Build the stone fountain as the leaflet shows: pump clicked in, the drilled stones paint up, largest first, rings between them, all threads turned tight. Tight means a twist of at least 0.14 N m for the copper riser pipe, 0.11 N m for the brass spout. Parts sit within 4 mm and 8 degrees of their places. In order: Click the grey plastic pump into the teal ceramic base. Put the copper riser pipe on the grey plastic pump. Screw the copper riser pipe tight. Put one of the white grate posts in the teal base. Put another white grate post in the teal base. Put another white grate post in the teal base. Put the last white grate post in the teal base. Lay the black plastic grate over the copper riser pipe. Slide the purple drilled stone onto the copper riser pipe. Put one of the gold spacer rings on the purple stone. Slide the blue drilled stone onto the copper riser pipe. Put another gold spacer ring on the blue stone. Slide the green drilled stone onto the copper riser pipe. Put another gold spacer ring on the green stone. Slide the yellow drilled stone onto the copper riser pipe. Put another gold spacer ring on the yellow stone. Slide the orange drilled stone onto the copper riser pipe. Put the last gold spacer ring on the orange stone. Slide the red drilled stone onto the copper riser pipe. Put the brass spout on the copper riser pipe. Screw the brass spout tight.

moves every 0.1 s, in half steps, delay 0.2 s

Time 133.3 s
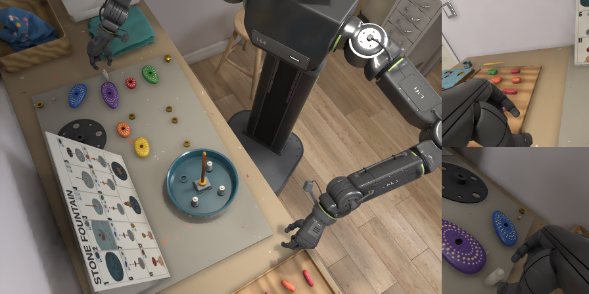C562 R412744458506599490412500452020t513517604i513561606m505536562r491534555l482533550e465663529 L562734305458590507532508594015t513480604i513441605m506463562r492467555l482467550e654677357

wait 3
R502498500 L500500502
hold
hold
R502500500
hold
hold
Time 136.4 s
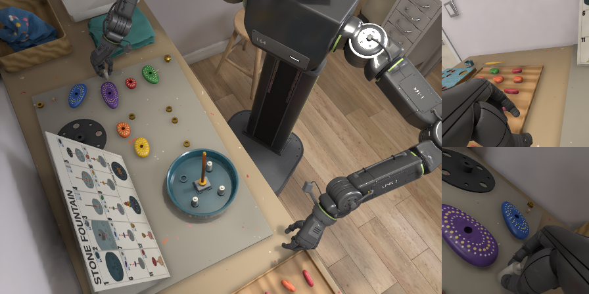C562 R412754457505599491412500452004t513527604i514550606m505537557r492534551l483533547e461666524 L562734305458590507532508594015t513480604i513441605m506463562r492467555l482467550e654677357

R525452467500494500500r500500498l500500498
R547450440500490500500m500500498r500501498l500501498
R570456409500486500500t501511497i502489496m500501498
R585464387500482500500t501512497i502488496r500501499
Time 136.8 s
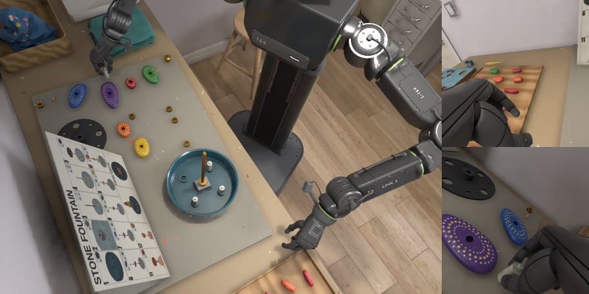C562 R415748453505600491414500450004t513527604i513550605m506537554r492534549l482533544e462665525 L562734305458590507532508594015t513480604i513441605m506463562r492467555l482467550e654677357

R595468374500480500500r500501499l500501499
R601470371500480500500t501512496
R604468369498482500500
R605468370498482500500
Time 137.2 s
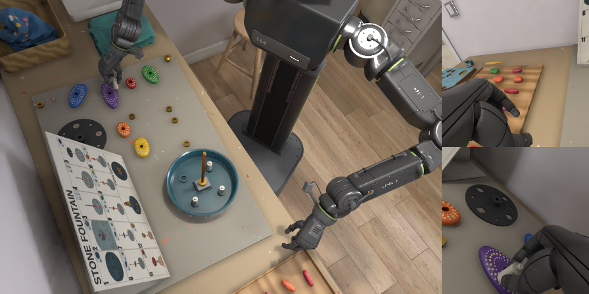C562 R431742431506600493420500440004t513527604i513550605m506538553r492535548l482534543e457667519 L562734305458590507532508594015t513480604i513441605m506463562r492467555l482467550e654677357

R607468370498482500500
R608470368500480500500e452518380
R607472370500480500500
R609472370498480500500
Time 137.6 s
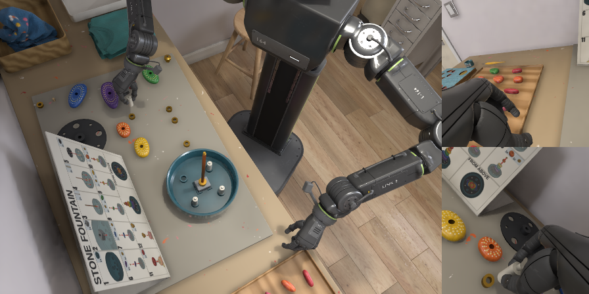C562 R446738413507600493425500434004t513527604i513550605m506538553r492535547l482534543e450671503 L562734305458590507532508594015t513480604i513441605m506463562r492467555l482467550e654677357

R609474372498482500500
R611476370498482500500
R611482370500480500500e501512340
R609492370500480500500e515512338
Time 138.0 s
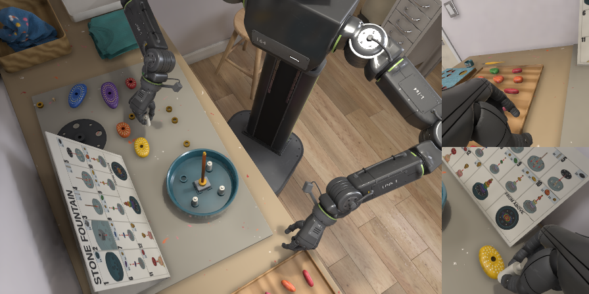C562 R463734391507599493432500426004t513527604i513550605m506538553r492535547l482534543e445673480 L562734305458590507532508594015t513480604i513441605m506463562r492467555l482467550e654677357

R603506375498480500500e528514346
R591520384498482500500
R579538396498482500500
R566554408498484500500
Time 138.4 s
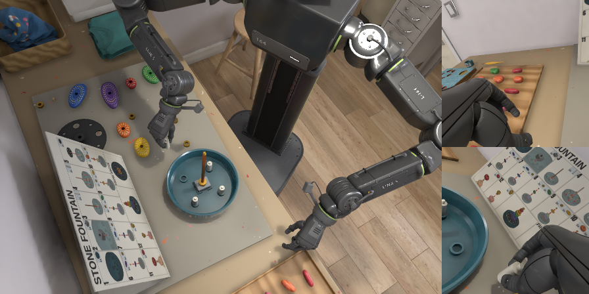C562 R481735369508600495442500419004t513527604i513550605m506538553r492535547l482534543e448676455 L562734305458590507532508594015t513480604i513441605m506463562r492467555l482467550e654677357

R548562432498488500500
R531562456498492500500
R515544478498494500500
hold
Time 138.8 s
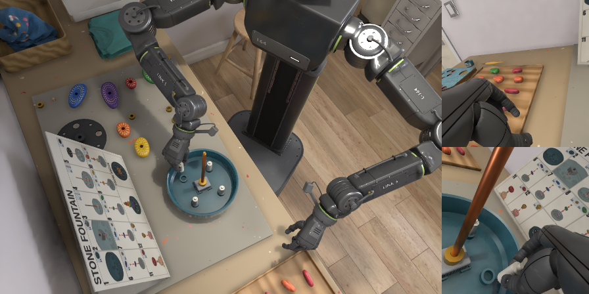C562 R488743358509600495447501415004t513527604i513550605m506538553r492535547l482534543e455682442 L562734305458590507532508594015t513480604i513441605m506463562r492467555l482467550e654677357

hold
hold
hold
hold
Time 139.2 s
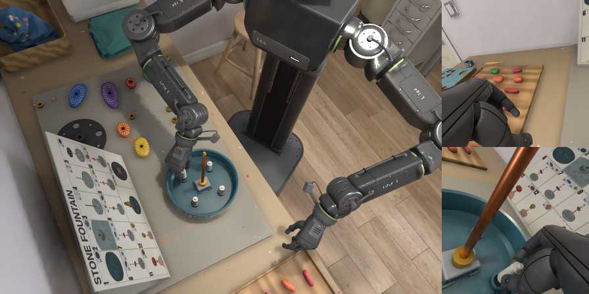C562 R489746357509599495448500414004t513527604i513550605m506538553r492535547l482534543e456684441 L562734305458590507532508594015t513480604i513441605m506463562r492467555l482467550e654677357

hold
R497500504
hold
R495498503
R497498504
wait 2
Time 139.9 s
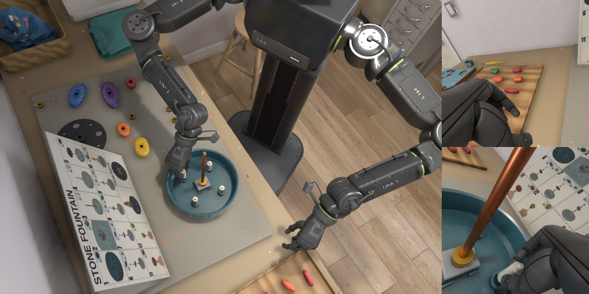C562 R489747357509599495448500414004t513527604i513550605m506538553r492535547l482534543e456684441 L562734305458590507532508594015t513480604i513441605m506463562r492467555l482467550e654677357

hold
R502504502500500502500
R502508502499500504500e506498489
R504512503
R502512502499500504500
R502512502
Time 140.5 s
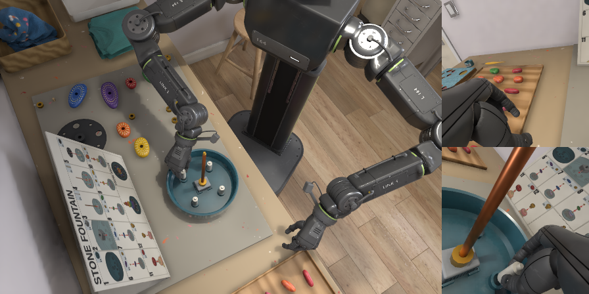C562 R489747357508600495448499414004t513527604i513550606m506538553r492535547l482534543e456684440 L562734305458590507532508594015t513480604i513441605m506463562r492467555l482467550e654677357

R500512502
R500510502
R499510504
R499510504
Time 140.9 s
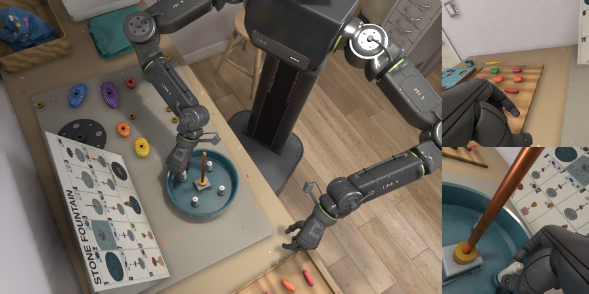C562 R489749357506600495448499414004t513527604i513550606m506538553r492535547l482534543e457685440 L562734305458590507532508594015t513480604i513441605m506463562r492467555l482467550e654677357

R499512504
hold
hold
hold
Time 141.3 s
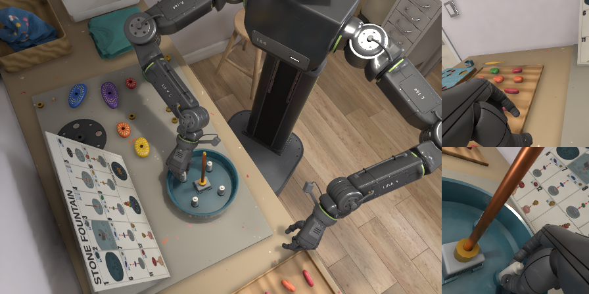C562 R489752357506600495448499414004t513527604i513550606m506538553r492535547l482534543e457686440 L562734305458590507532508594015t513480604i513441605m506463562r492467555l482467550e654677357

R500500502
hold
hold
Rt501507498i501492497
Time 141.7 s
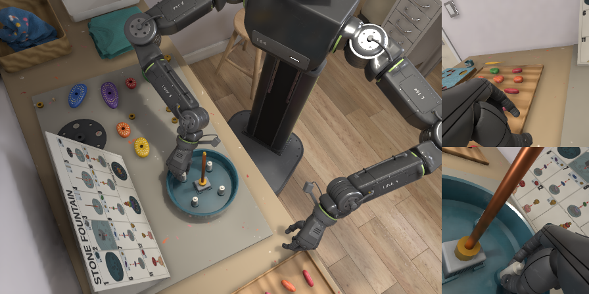C562 R489752357506600495448499414004t513527604i513550606m506538553r492535547l482534543e457686440 L562734305458590507532508594015t513480604i513441605m506463562r492467555l482467550e654677357

Rt500501500i500499500
Rt500499500i500501500
Rt500499500i500501500
Rt500498500i500502500
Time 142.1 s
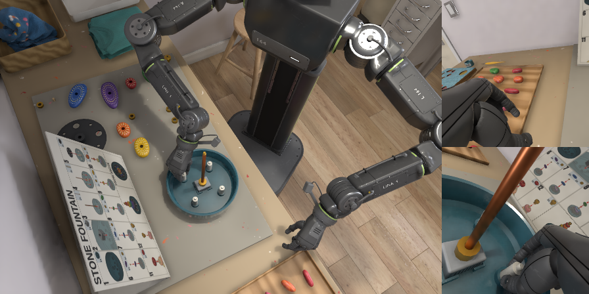C562 R489752357506600495448499414006t513526604i513552606m506538553r492535547l482534543e457686440 L562734305458590507532508594015t513480604i513441605m506463562r492467555l482467550e654677357

Rt500498500i500502500
Rt500494500i500507500m500499502r500500501l500500501
Rt500495500m500500504l500499502
Rm500498505r500499505l501498505
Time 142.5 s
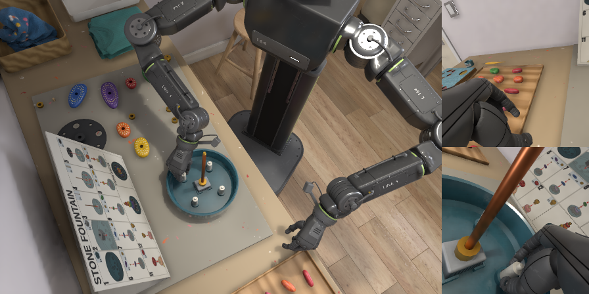C562 R489752357506600495448499414013t513522604i513556606m506537554r492535548l482534543e457686440 L562734305458590507532508594015t513480604i513441605m506463562r492467555l482467550e654677357

Rm500499506r500499503
Rm500500505l500500503
Rm500501504r500500502l500500501
R499492504l500500502
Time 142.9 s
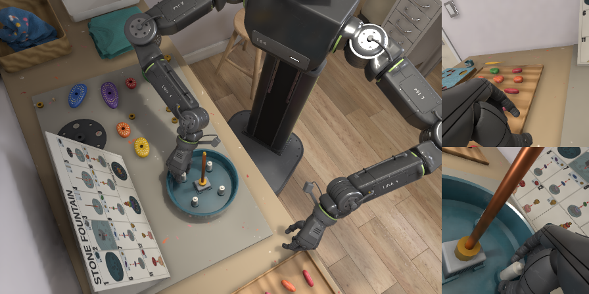C562 R489752357506600495448499414016t513520604i513559606m506536561r492534551l482533548e457686440 L562734305458590507532508594015t513480604i513441605m506463562r492467555l482467550e654677357

R497476504500502498500
R491458507501502496500t500496500i500504500r500500502
R480446513499502494500t500491500i500509500l500500501
R462440525497504490500t500490500i500509500
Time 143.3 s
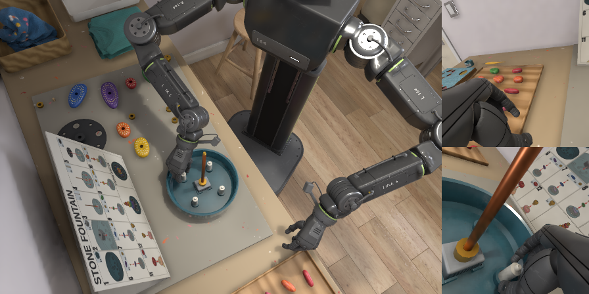C562 R489749357507600495448499415017t513519604i513560606m506537562r492534554l482533549e456684440 L562734305458590507532508594015t513480604i513441605m506463562r492467555l482467550e654677357

R434440539494506483500r500499501e460462571
R403446555495508481500e454462598
R373456569493510479500e454462621
R353470578493512479500e463472630
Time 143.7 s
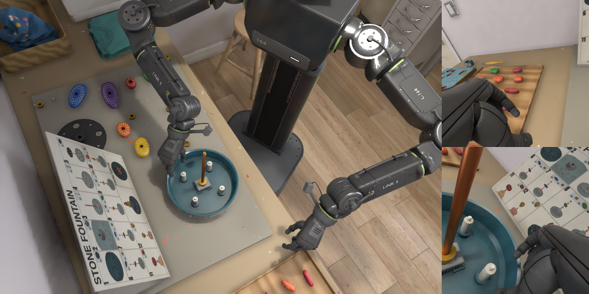C562 R480740362514599492445501416031t513509604i513569606m506537562r492534555l482533550e451679450 L562734305458590507532508594015t513480604i513441605m506463562r492467555l482467550e654677357

R341480580491512480500e474474628
R337488580490512482500e484476615
R333492577490512484500
R332496575488514486500
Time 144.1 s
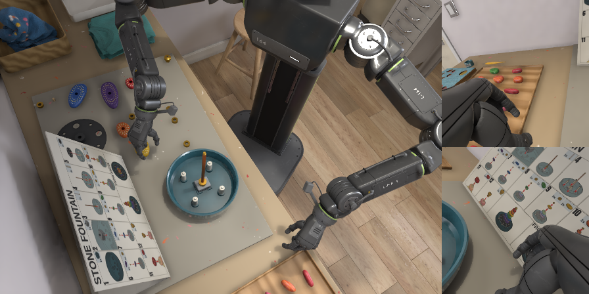C562 R453736375525596486440504420032t513509604i513569606m506537562r492533555l482533550e445674471 L562734305458590507532508594015t513480604i513441605m506463562r492467555l482467550e654677357

R330498573486514488500
R330502573486516488500
R331510569483518490500
R335524565483518490500
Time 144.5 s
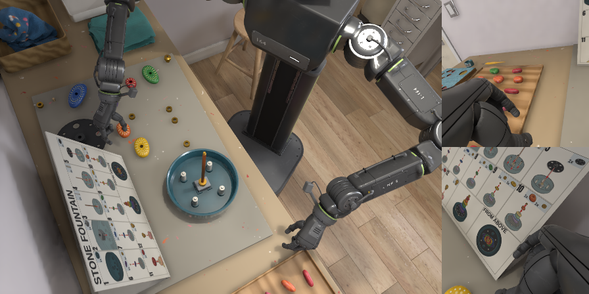C562 R427736386532592478435504424032t513509604i513569606m506537562r492533555l482533550e445673483 L562734305458590507532508594015t513480604i513441605m506463562r492467555l482467550e654677357

R344540557483518492500
R364552545485514494500
R403560529488510496500
R443556514492506497500
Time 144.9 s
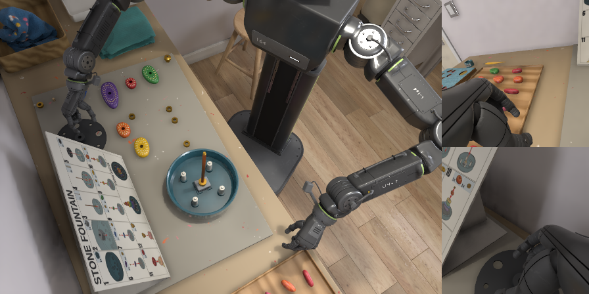C562 R405741394534588468429502430032t513509604i513569606m506537562r492533555l482533550e446679483 L562734305458590507532508594015t513480604i513441605m506463562r492467555l482467550e654677357

R477538505494502499500
hold
hold
hold
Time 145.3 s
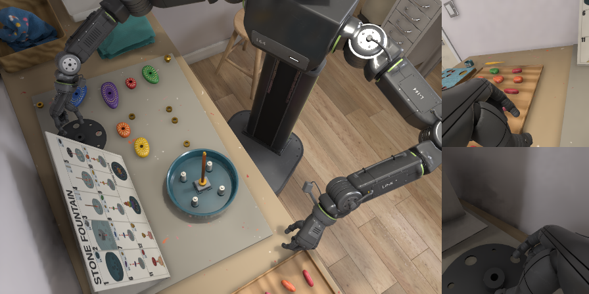C562 R397748395535587464427500431032t513509604i513569606m506537562r492533555l482533550e447685478 L562734305458590507532508594015t513480604i513441605m506463562r492467555l482467550e654677357

hold
R502500500
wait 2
R507508497
R513518492
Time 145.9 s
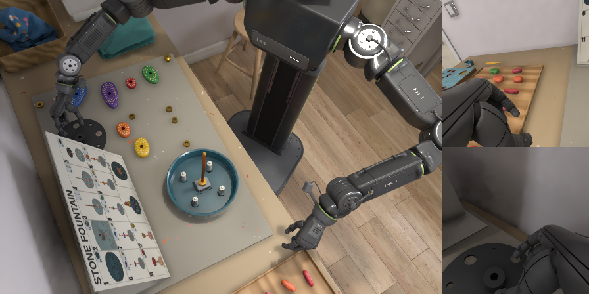C562 R397748395534587464427500431032t513509604i513569606m506537562r492533555l482533550e447686478 L562734305458590507532508594015t513480604i513441605m506463562r492467555l482467550e654677357

R518530486
R521536483t500504500i500498500
R518536484t500506500i500496500
R516532486e505512477
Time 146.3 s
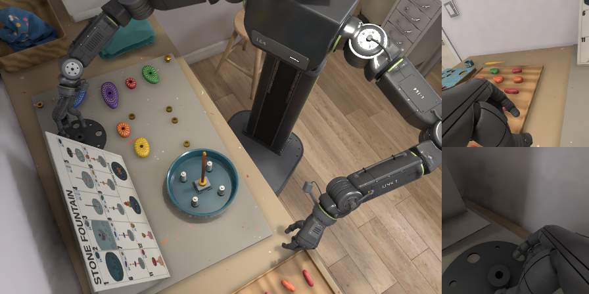C562 R400753393534587464428500431029t513511604i513568606m506537562r492533555l482533550e448688476 L562734305458590507532508594015t513480604i513441605m506463562r492467555l482467550e654677357

R511522492t500505500i500495500e503506480
Rt500504500i500494500e502502486
Rt500504500i500494500
Rt500504500i500493500
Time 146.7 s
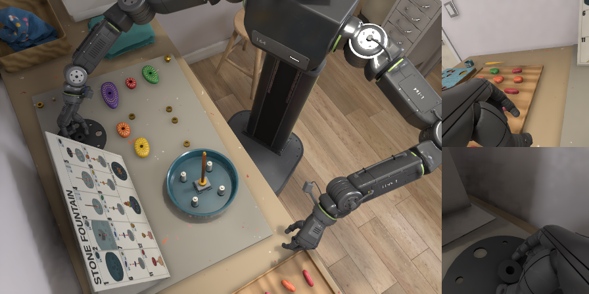C562 R401757391534586464427500431021t513516604i513563606m506537562r492533555l482533550e449689474 L562734305458590507532508594015t513480604i513441605m506463562r492467555l482467550e654677357

Rt500504500i500493500
Rt500504500i500498499
Rt500503499i500494498
Rt500509498i501487497m500500498r500501499l500501499
Rt501516496i502481495m500500497r500500497l501500498
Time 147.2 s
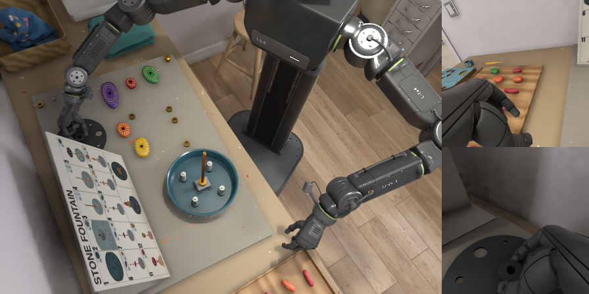C562 R401757391534587464428500431016t513519605i513559606m506537562r492533555l482533550e449689474 L562734305458590507532508594015t513480604i513441605m506463562r492467555l482467550e654677357

Rt502518495i503481494l501500498
Rt502519495i503481494m500500497r500500498l501500498
Rr500500498l501500498
Rm500500497r500500498
Rr500500498l500500498
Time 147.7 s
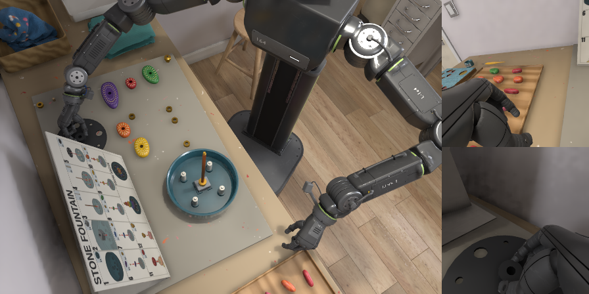C562 R401757391534587464428500431015t512520604i512556605m506537557r492534551l483533546e449689474 L562734305458590507532508594015t513480604i513441605m506463562r492467555l482467550e654677357

R504498501
Rm500500498r500500498l500500498
hold
hold
R506478503m500501498r499501499l500501499
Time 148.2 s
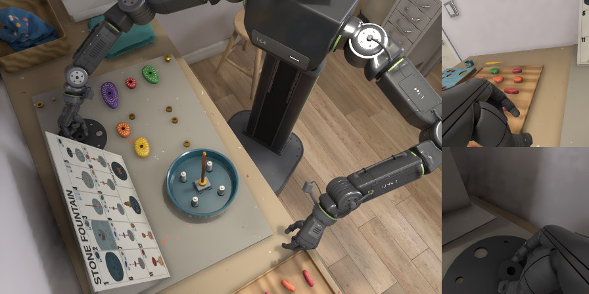C562 R401757391534587464428500431015t512520604i512556605m506537555r492533549l482533545e449689474 L562734305458590507532508594015t513480604i513441605m506463562r492467555l482467550e654677357

R513456506
R534428515500500500500
R559412525
R587402531r500501499l500501499
